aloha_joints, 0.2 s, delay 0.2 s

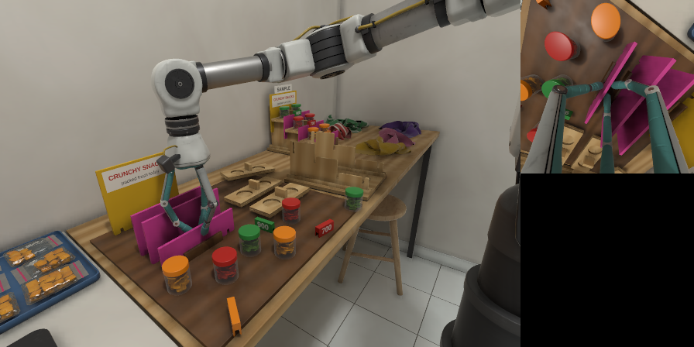R joints 74 6 -88 71 -106 85 -114, 509 128 61, 0 0 -100, 100 0 0, 19, tips 0 -16 200, 14 8 200, -14 8 200. Torso joints 413. Base. Camera 73 414 370, 62 -70 -36, -76 -65 -6
[1.293, 0.102, -1.536, 1.246, -1.847, 1.481, -1.991, 0.11, 0.000, -0.016, 0.200, 0.014, 0.008, 0.200, -0.014, 0.008, 0.200, 0.413, 0.000, 0.000, 0.000]

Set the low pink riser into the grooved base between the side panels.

[1.286, 0.102, -1.540, 1.241, -1.852, 1.472, -1.993, 0.06, 0.000, -0.011, 0.198, 0.009, 0.005, 0.198, -0.008, 0.005, 0.198, 0.413, 0.000, 0.000, 0.000]
